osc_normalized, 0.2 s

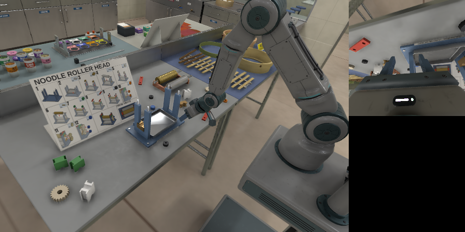R 533 13 77, 53 -11 -84, 17 98 -2, 64. Base. Camera 130 714 717, 44 -64 -63, -76 -64 12

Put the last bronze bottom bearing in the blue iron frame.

[0.144, -0.280, 0.027, -0.022, -0.082, -0.084, -0.17, 0.000, 0.000, 0.000]
